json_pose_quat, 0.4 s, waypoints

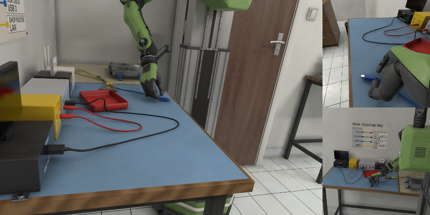R 295 -377 11, 25 41 -88, 81 -59 -4, 11, tips 18 29 106, 18 65 108, 6 44 74, -10 40 66. Base. Camera 1098 -663 268, -89 32 -33, 31 95 10
{"arm": {"position": [0.295, -0.377, 0.011], "rotation": [0.129, -0.867, -0.434, -0.208], "gripper": 0.011, "thumb": [0.018, 0.029, 0.106], "index": [0.018, 0.065, 0.108], "middle": [0.006, 0.044, 0.074], "ring": [-0.010, 0.040, 0.066]}, "base": [0.000, 0.000, 0.000]}

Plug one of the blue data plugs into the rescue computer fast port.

{"arm": {"position": [0.275, -0.403, 0.045], "rotation": [0.140, -0.899, -0.403, -0.103], "gripper": 0.006, "thumb": [0.018, 0.031, 0.106], "index": [0.018, 0.062, 0.107], "middle": [0.007, 0.044, 0.073], "ring": [-0.010, 0.040, 0.065]}}
